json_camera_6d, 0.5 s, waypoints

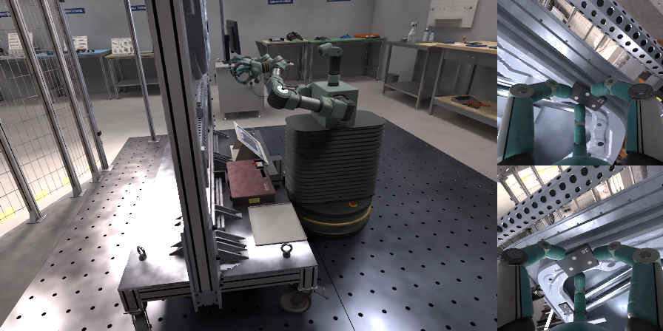R -120 -623 1938, -98 21 -2, -9 -50 -86, 45, tips 0 -32 132, 26 14 133, -26 14 132. L -77 -494 1603, -98 17 2, 17 98 1, 31, tips 0 26 133, 18 -11 131, -21 -12 133. Base. Camera 1306, -4 -89 -44
{"right": {"position": [-0.120, -0.623, 1.938], "rotation": [0.194, 0.838, -0.511, -0.089, -0.503, -0.859], "gripper": 0.045, "thumb": [0.000, -0.032, 0.132], "index": [0.026, 0.014, 0.133], "middle": [-0.026, 0.014, 0.132]}, "left": {"position": [-0.077, -0.494, 1.603], "rotation": [0.019, -0.015, 1.000, 0.173, 0.985, 0.011], "gripper": 0.031, "thumb": [0.000, 0.026, 0.133], "index": [0.018, -0.011, 0.131], "middle": [-0.021, -0.012, 0.133]}, "base": [0.000, 0.000, 0.000]}

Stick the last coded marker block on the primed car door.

{"right": {"position": [-0.194, -0.711, 1.929], "rotation": [0.102, 0.827, -0.553, 0.013, -0.557, -0.830], "gripper": 0.029, "thumb": [0.000, -0.028, 0.131], "index": [0.025, 0.013, 0.132], "middle": [-0.022, 0.010, 0.130]}, "left": {"position": [-0.156, -0.617, 1.636], "rotation": [-0.005, 0.066, 0.998, 0.055, 0.996, -0.065], "gripper": 0.015, "thumb": [0.000, 0.022, 0.132], "index": [0.016, -0.010, 0.131], "middle": [-0.017, -0.007, 0.131]}, "base": [0.000, 0.000, 0.000]}
